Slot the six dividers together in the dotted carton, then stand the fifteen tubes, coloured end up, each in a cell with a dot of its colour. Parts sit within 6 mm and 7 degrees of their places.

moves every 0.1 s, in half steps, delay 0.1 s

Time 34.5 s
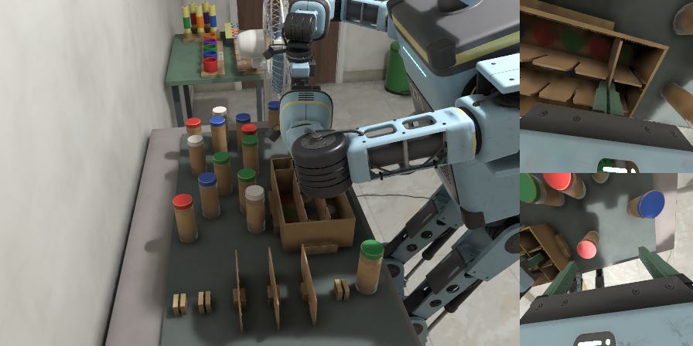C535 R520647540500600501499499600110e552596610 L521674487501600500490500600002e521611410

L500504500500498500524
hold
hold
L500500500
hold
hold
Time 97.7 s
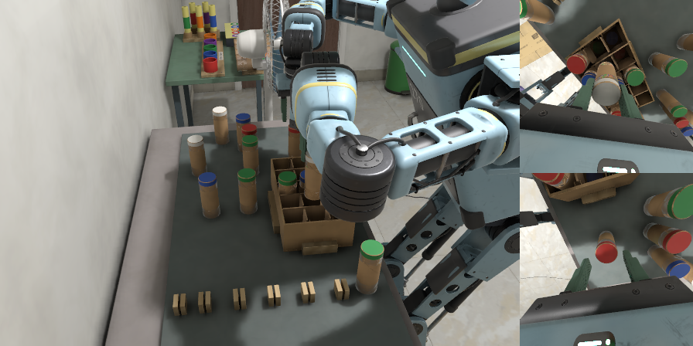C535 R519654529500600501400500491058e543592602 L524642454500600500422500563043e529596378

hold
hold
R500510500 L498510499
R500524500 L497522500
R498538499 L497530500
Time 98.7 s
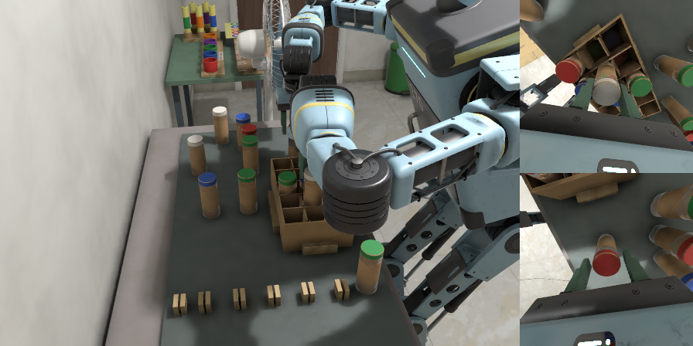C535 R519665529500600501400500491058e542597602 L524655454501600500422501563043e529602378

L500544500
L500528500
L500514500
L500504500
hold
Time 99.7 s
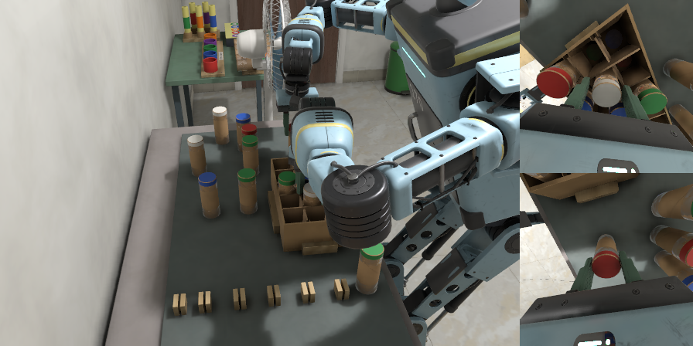C535 R519666529500600501400500491043e542598601 L524666454500600500422500563058e530608378

R500500500
R500500500500500500495 L498498499
R500492500 L498490499
R500478500e500482500 L500476500
R500452500500504500500 L502460501501504498500
R501426498500512500500 L503446500501508498500
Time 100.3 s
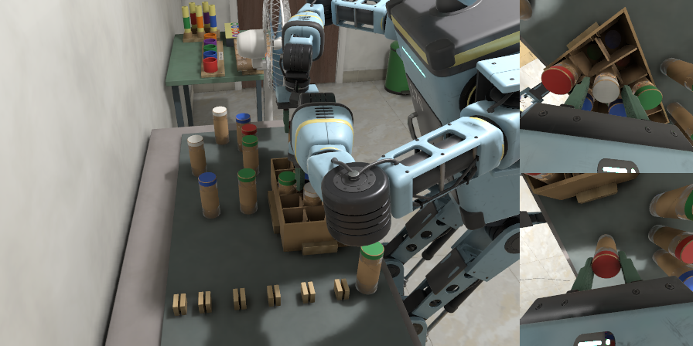C535 R519662529500600501400500491043e542596602 L524662454500600500422500563058e530607378

R501408493500520500500 L509446487501516496500
R497400485500528500500 L521460463504524493500
R495404469501532498500e481446473 L530476444505530491500
R492412451501534498500e470442455 L533488434505532491500
R488426434500534500500 L536496428505534491500
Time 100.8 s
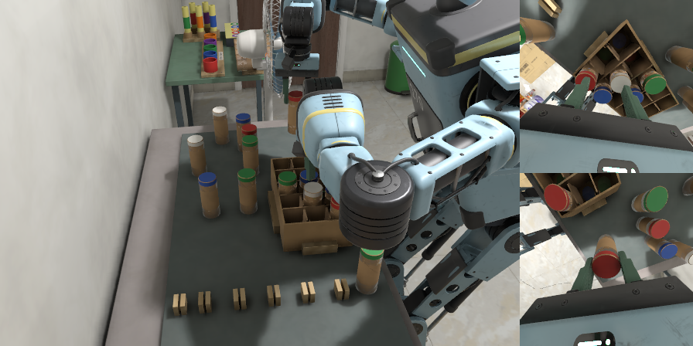C535 R518639526500600501401500512043e540584599 L528652447505600502435502576058e534601370

R485446419498534499500 L537500429505534491500e559494435
R483466406500534500500 L537500429503534490500e563490436
R481486399500534500500 L537500429503534490500
R480496398499534502500 L536500428505534491500
R481500399499534502500 L539500428505534491500
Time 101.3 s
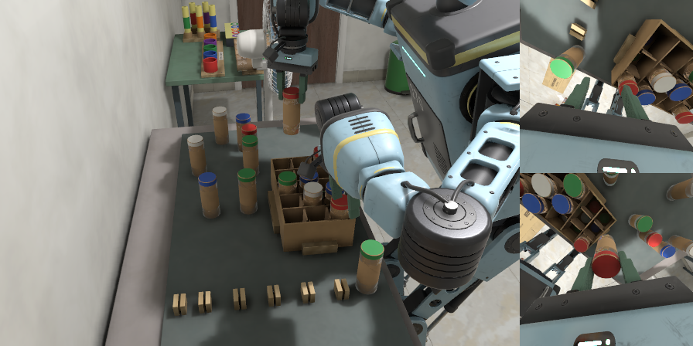C535 R513626500501600501411500546043e528574578 L539651425516599504466502594058e551600351

R483506409499528502500 L537502429504532493500
R487518423498522499500e483498428 L535506432502528494500
R489536448498514499500 L529510445502520494500
R494554476499506502500 L517514465
R498558496 L507516482498502499500
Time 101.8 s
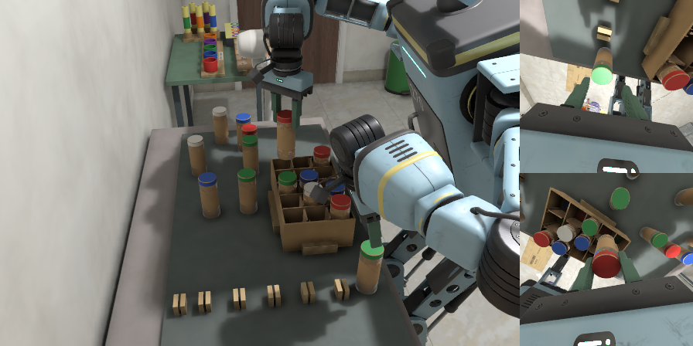C535 R509632480501600501423500564043e521574556 L548653408523597503490499599058e571599340

R500546503 L501512496
R500530503 L500508500
R500518500
R500508500
hold
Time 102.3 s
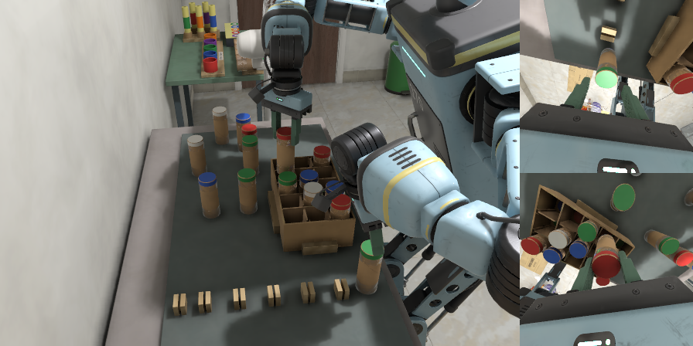C535 R509642480500600500423500564043e520580556 L548655407523597502490500600058e574599339

hold
R498510499 L503510500
R498522499 L506522500
R498532499 L506536500
R500536500 L503544500
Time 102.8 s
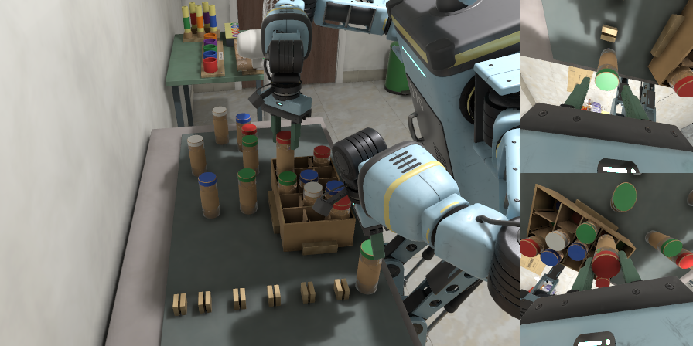C535 R509645480500600500423500564043e520582555 L549658406523597502490500600058e574600339

R500548500e497520497 L501540498
R500560500e497526495 L500528500
R500562500e497532495 L500516500
R500556500e497530495
R500544500
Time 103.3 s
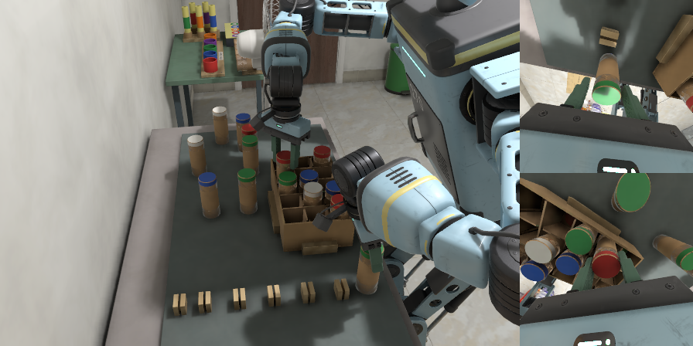C535 R509660480500600501423500564043e519589554 L549666406523597502490500600058e574603339

R500528500
R500514500
hold
hold
R500504500500500500515 L500500500500500500481
hold
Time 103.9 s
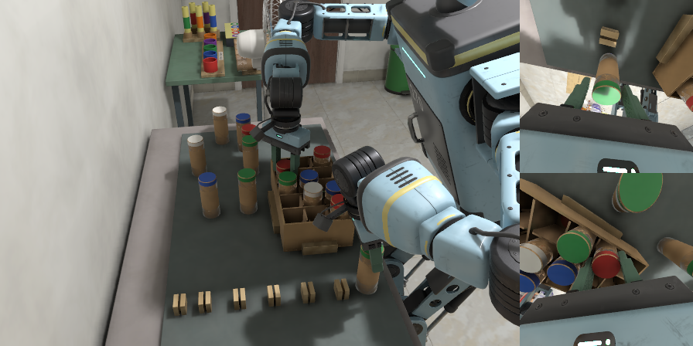C535 R509665480500600500423500564043e518592554 L549666406523597502490500600058e574603339

hold
hold
hold
L500500500500500500495
R500490500 L500490500
R500474500 L500474500
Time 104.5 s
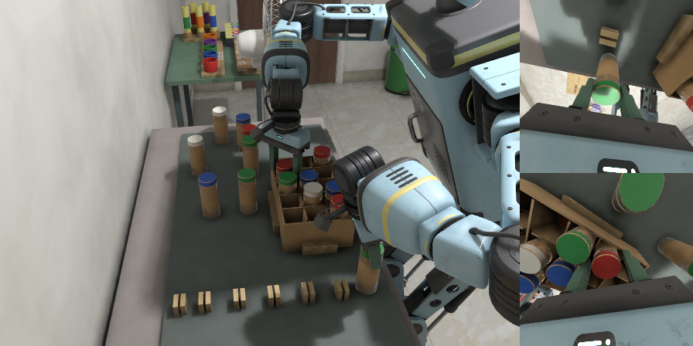C535 R509665480500600500423500564058e518593554 L549666406523597502490500600043e574603339

R499458502 L499450502500494500500e503476497
R499444502 L499422502500486500500
R482444511 L498406506500478500500
R454460526 L495402512501470498500
R429476539 L487402521501464498500
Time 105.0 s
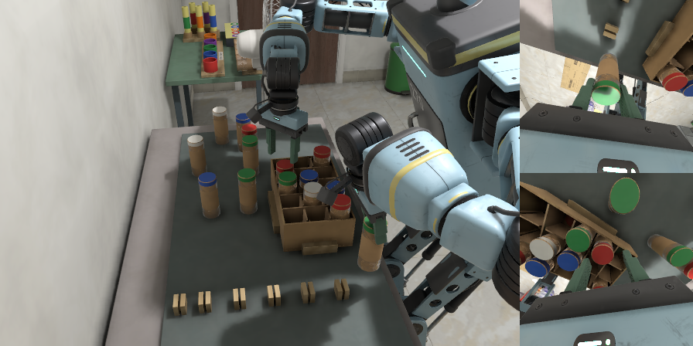C535 R506653481500600500423500564058e519587556 L549647407522597505477500597043e575597338

R413490549e505496525 L480406533498462499500
R407498552e504500517 L468420549498462499500e438470523
R405498552e502506510 L457440566501462498500e425468535
R405500552e499508502 L448462576501462498500
R405502552 L444484581500464500500
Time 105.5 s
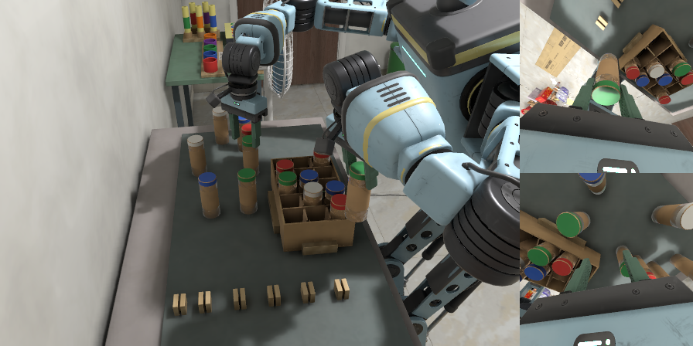C535 R481650495501600500423500564058e520586561 L540626420519597513444500583043e563589344

R405500552502500501500 L444502584502464501500
R407500552 L444516581502464501500
R411502548 L455538564500474500500
R418506543 L472564539502488501500
R436510535 L486570517
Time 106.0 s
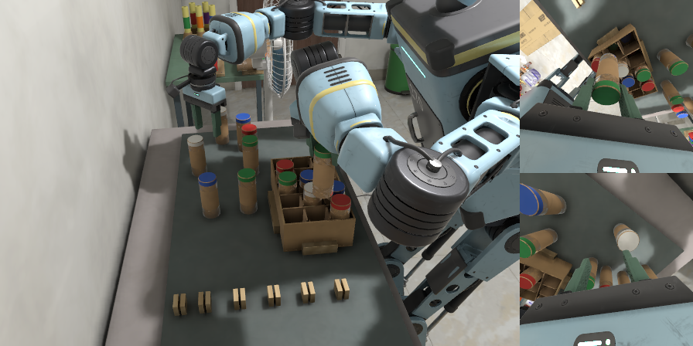C535 R456651510501600500423500564058e519590555 L527631441515597517423501563043e543589358

R458514522 L496556505e499520502
R478516510 L500536500
R492514503 L501520498499500502500
L500510500
R500502500
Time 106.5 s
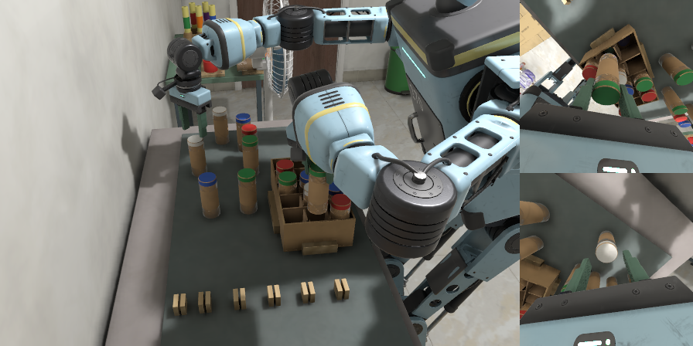C535 R448654514500600501423500564058e518594547 L526642442514597518422500563043e542594359

R500502500
hold
hold
R500512500 L500510500
R500524500 L500522500
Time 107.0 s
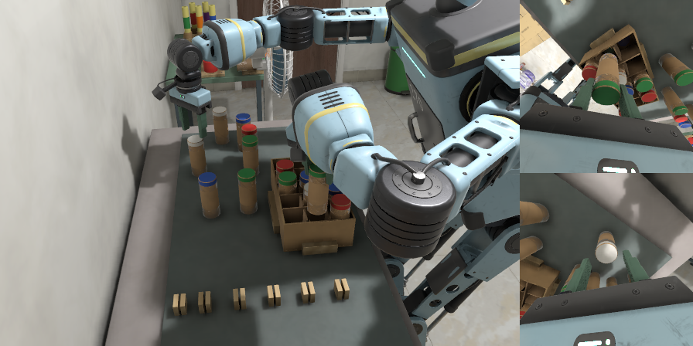C535 R448655514500600501423499564058e518594547 L526642442514597518422500563043e542594360

R500540500 L500532500
R498546499e502518489 L498538499
R500542500 L498548499
R500528500 L500558500
R500516500 L502564501
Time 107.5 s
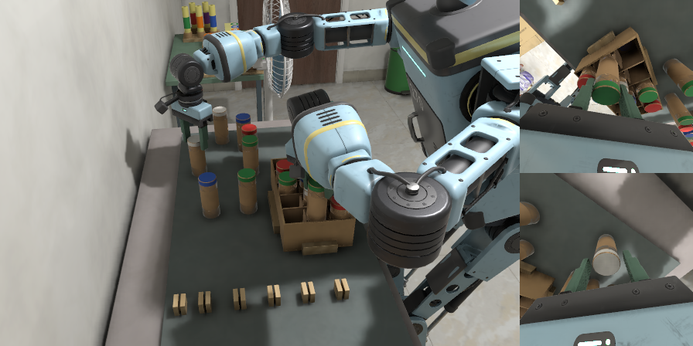C535 R448664514500600501423500564058e518599545 L525652442514597517422500563043e542599359

L500558500
L500544500
L500528500
L500512500
hold
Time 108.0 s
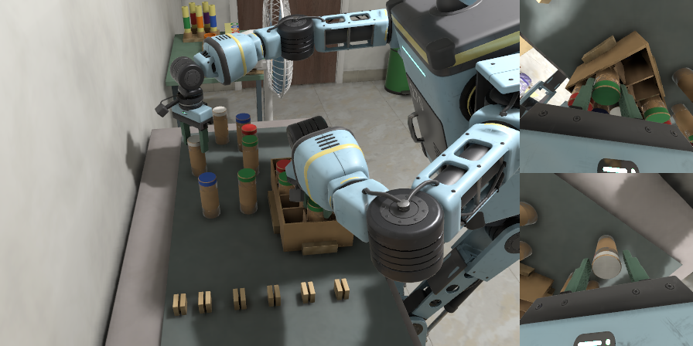C535 R448666514500600501423500564058e518600544 L526665442514597518422500563043e543606360

hold
R500502500500500500481 L500502500500500500515
hold
R500500500
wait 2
R500500500500500500495
R500492500 L500492500
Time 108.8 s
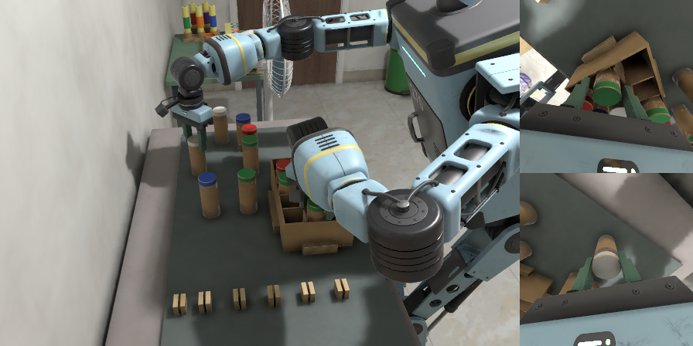C535 R448666514500600501423500564043e518600544 L526666442514597518422500563058e543606360

R500476500 L500478500
R500450500 L498456499
R504424498 L500432500497500503500
R512408495 L489424498493500505500e487454510
R528404489 L464432498493500505500e480456517
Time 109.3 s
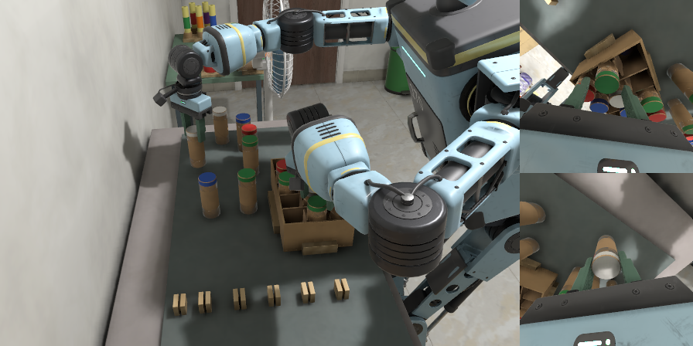C535 R448656514500600501423499564043e518595546 L525656442513598517422500563058e542602360

R544412480e507442541 L436452501492500506500e475468526
R560426473 L414474502492500506500
R576440467 L401488502491500508500
R588460462 L399498500489500506500
R592472458e513474535 L397500501491500508500
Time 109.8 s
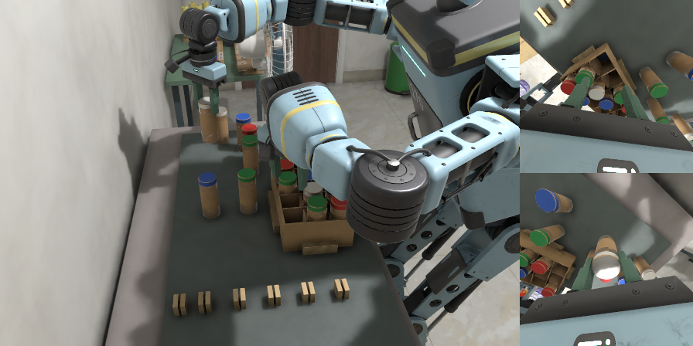C535 R462634508499600501423499564043e520581558 L507645442508599509422500563058e535594367

R595482457e509480523 L397502501491500508500
R595492457e508484518 L405504500491500508500
R596498456e505486507 L418506500493500508500
R596502456e503490503 L436512501495500506500
R596500456e501490496 L460516500
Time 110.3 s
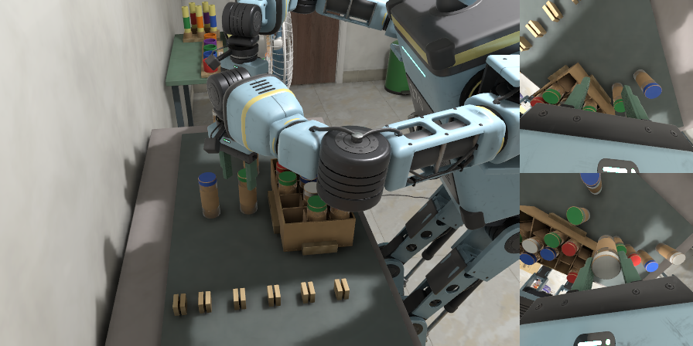C535 R488629496499600501423499564043e523575564 L480646442502600501422501563058e527593381

R596500456e500486487 L482516500
R597500454 L494514500
R592504458
R580512466500500497500 L500504500
R556524475
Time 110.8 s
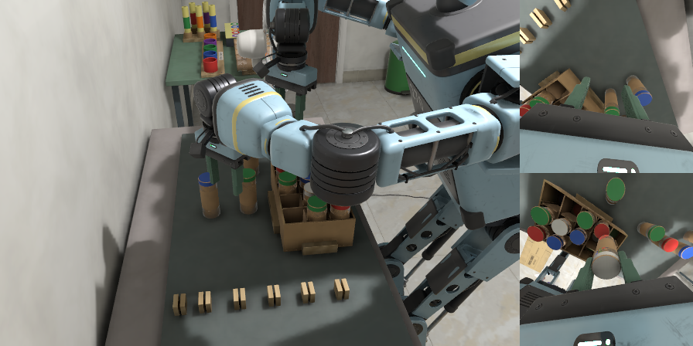C535 R514630484499600501423499564043e523572560 L475649442501600500422501563058e525594385

R530540486
R510546495
R500542500e496516499
R499530502
R500518500
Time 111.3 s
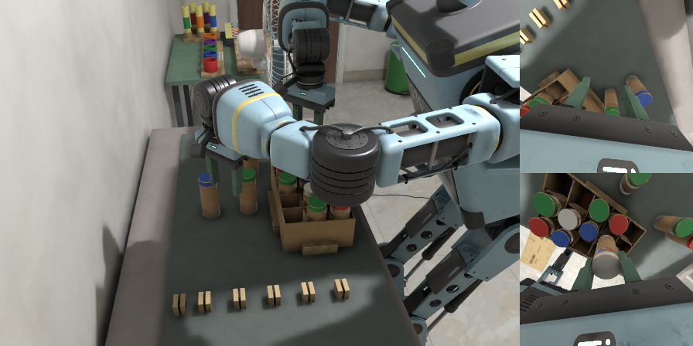C535 R522640481501600501423500564043e521576557 L475649443500600500422501563058e525594385

hold
R500502500
hold
hold
R497510500
R497522500
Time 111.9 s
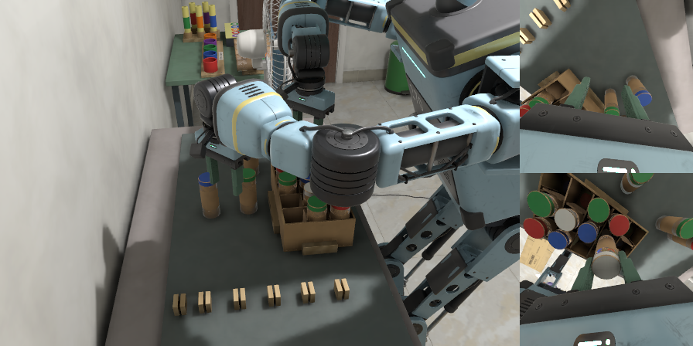C535 R522642481500600501423500564043e521577557 L475649443500600500422500563058e525594385

R498532499
R500536500
R500548500
R500560500
R500564500e497530492
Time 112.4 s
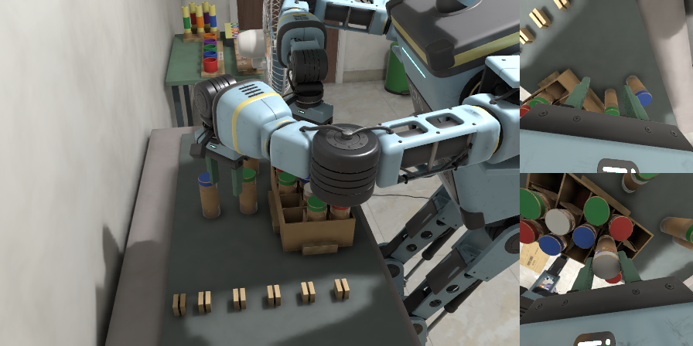C535 R521651481500600501423500564043e520583556 L475649443500600500422500563058e525594385

R498558499
R498544499
R500530500
R500512500
hold
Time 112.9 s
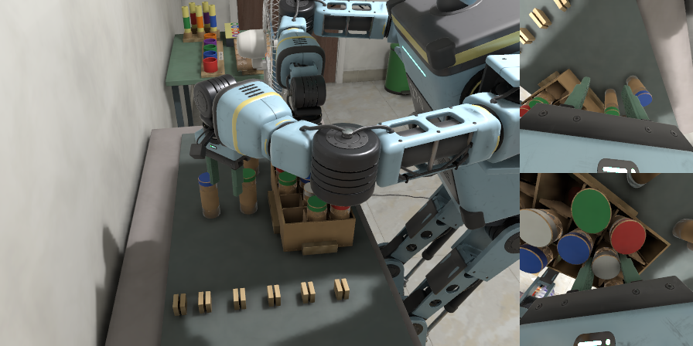C535 R521665481501600501423500564043e519590555 L475649443500600500422501563058e526594385

hold
hold
R500502500500500500515
hold
hold
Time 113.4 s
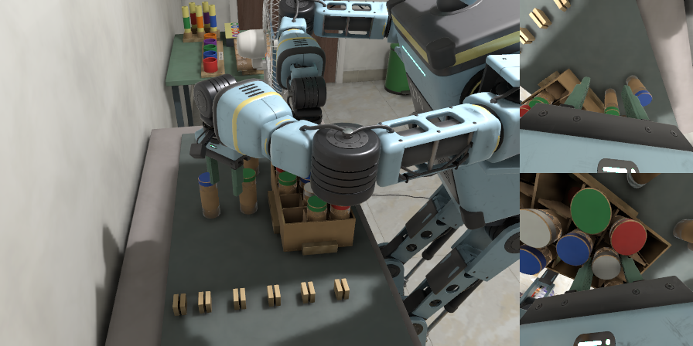C535 R521666481500600501423500564054e519590555 L475649443500600500422500563058e526594385

hold
R500490500 L496496505
R500474500 L493492515
R500456503 L483490532
R499442504 L469492555
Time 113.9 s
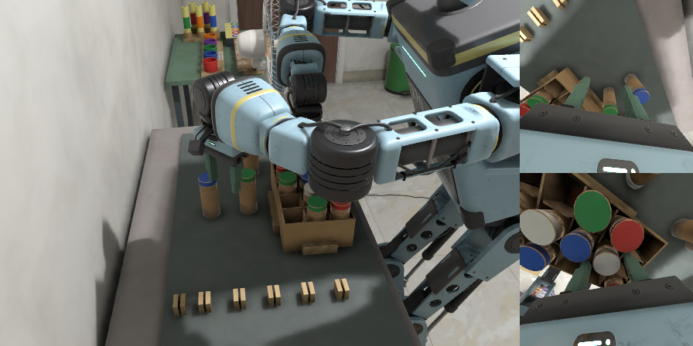C535 R521663481500600501423500564058e519589555 L474648444500600500422500563058e525594387

R486444519 L460496574
R464460545e511476546 L456504581
R446476569e516484564 L457514574
R435490581e521494574 L466526558
R433496584 L477528539
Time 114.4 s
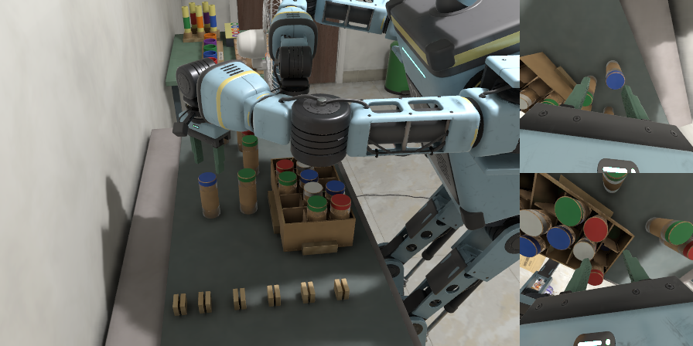C535 R512651492500600501423500564058e522582565 L463649464501600500422501563058e519594410

R431500586 L490530518
R431500586 L496522505
R431500586 L500514500502500501500
R431500586e522502542 L500506500
R431500586e520500535
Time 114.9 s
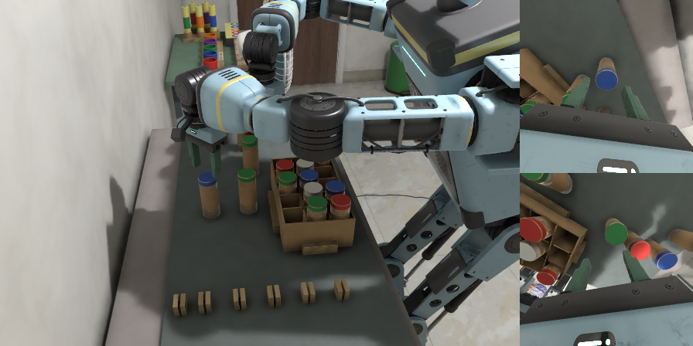C535 R494651516501600500423500564058e528584582 L461655468500600500422500563058e519597418

R431498586e518506531
R433500587e513504522
R431500586502500501500
R431498586
R435502581 L500502500
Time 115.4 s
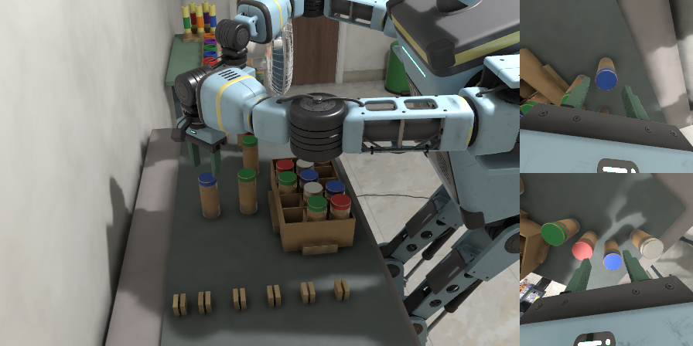C535 R475651541501600500423500564058e533585590 L461655468500600500422500563058e519597418

R439504577
R452510562
R469514539
R483516517
R493514505
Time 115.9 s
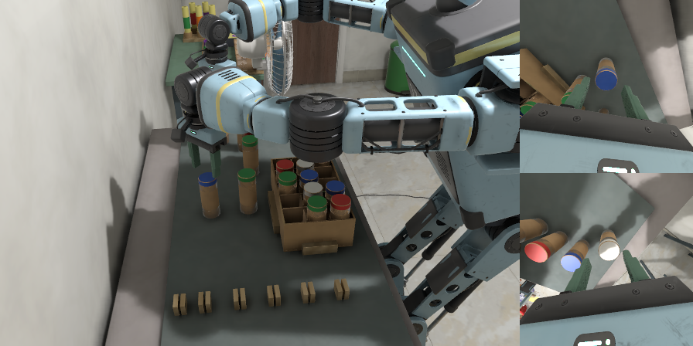C535 R463653557501600500423500564058e532589589 L461655468500600500422500563058e519597418

R499508502
hold
hold
hold
L500510500
L500524500
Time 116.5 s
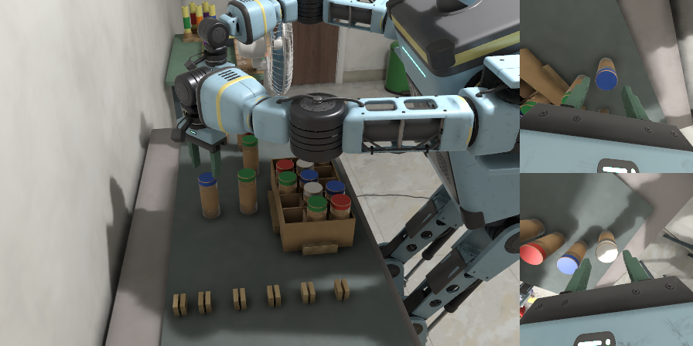C535 R462655557500600501423500564058e532590589 L461655468500600500422500563058e519597418

L500538500
L500546500
L498540499
L498528499
L500514500
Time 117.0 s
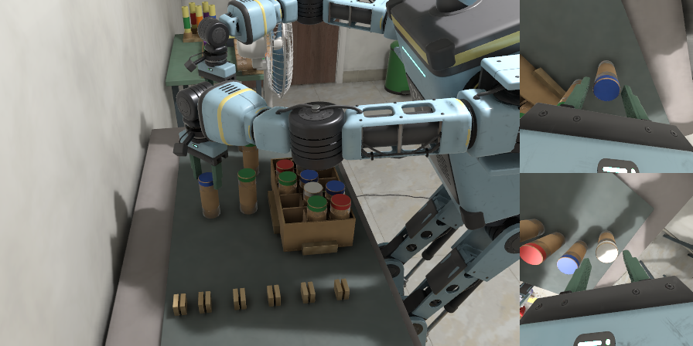C535 R462655557500600501423500564058e532590589 L461664468500600500422500563058e520602419

hold
L500500500
hold
L500500500500500500481
hold
hold
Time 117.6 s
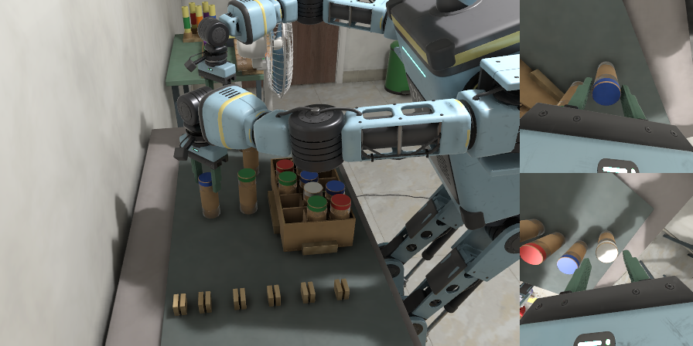C535 R462655557500600501423500564058e532590589 L461667468500600500422500563045e520603419

hold
L500496500
L500484500500500500495
L500466500
L503436500
L507412498
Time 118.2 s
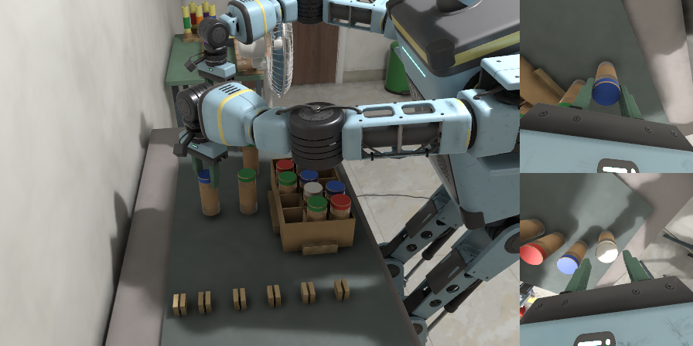C535 R462655557500600501423500564058e532590589 L461663468500600500422500563043e519601418

R500500500 L515400492
L529404485
L548414475
L565430464
L578450456
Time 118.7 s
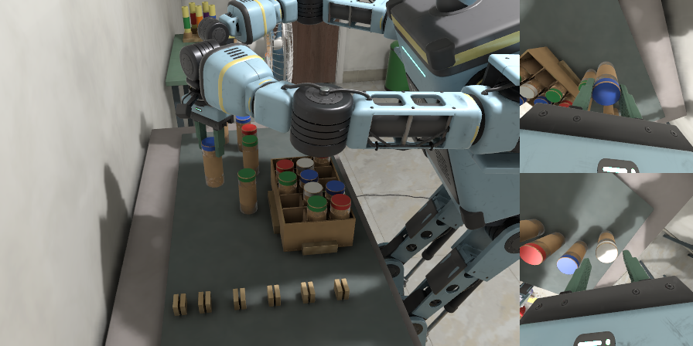C535 R462655558500600501423500564058e532590589 L467638465500600500422500563043e520588408

L589470452e523482412
L593486451
L596496450
L596502450
L593504451
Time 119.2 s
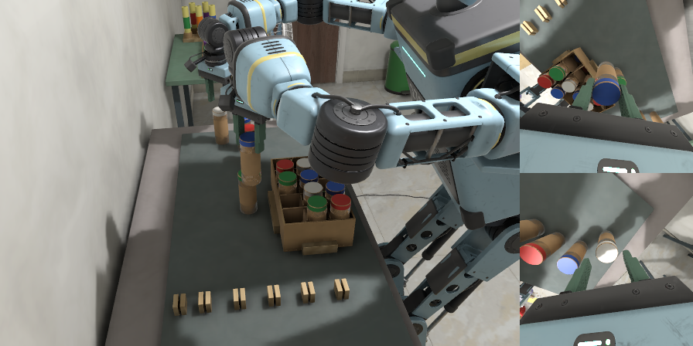C535 R462655557500600501423500564058e532590589 L491630451499600500422499563043e527585384

L584508454
L574516460
L546534477
L519548490
L505548497e504518493
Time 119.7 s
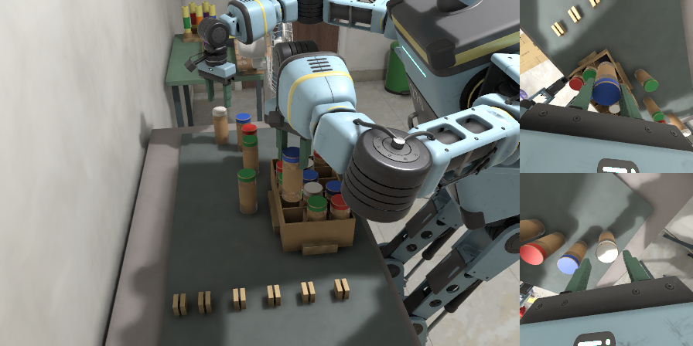C535 R462654557500600501423500564058e532590589 L511632441499600501422499563043e536588368

L500538500e501510498
L500524500
L500514500
hold
hold
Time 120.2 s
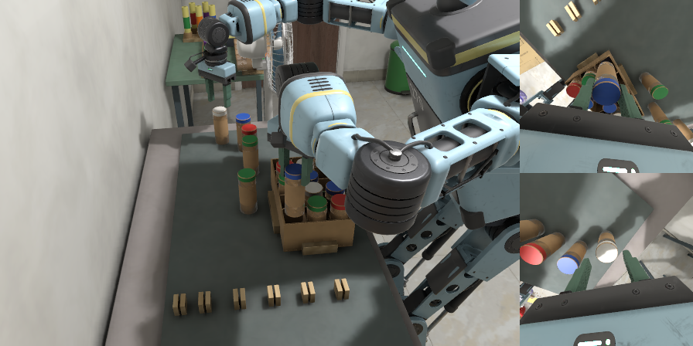C535 R462655557500600501423500564058e532590589 L512642440500600500422500563043e536591367

hold
R500512500 L502510501
R498526499 L502522501
R497540500e498512496 L500530503
R497546500 L499536502
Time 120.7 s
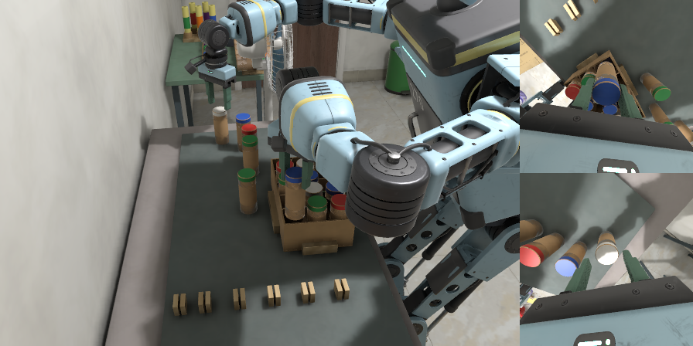C535 R462656557500600501423500564058e531591588 L512644440500600500422500563043e536593367

R500542500 L500550500
R500532500 L500560500
R500516500 L500562500
L500558500
L500544500
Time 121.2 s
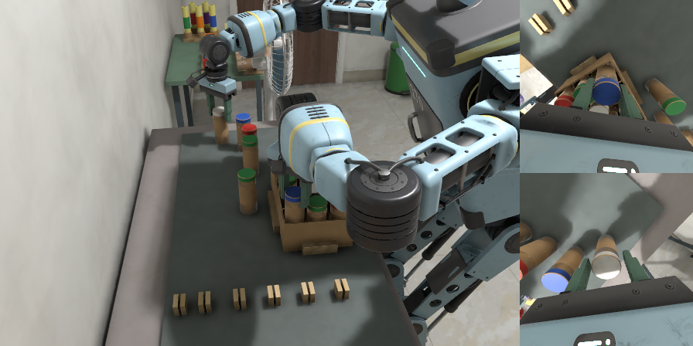C535 R462667558500600501423500564058e531595587 L512659440500600500422500563043e536600367

L500528500
L500514500
hold
hold
hold
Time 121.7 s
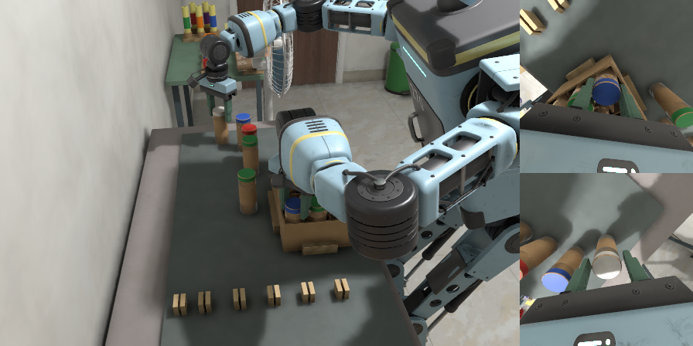C535 R462667558500600501423500564058e531595587 L512665440500600500422500563043e536603367

R498500499500500500481 L500506500500500500515
hold
L498502499
hold
R502496501 L500496500
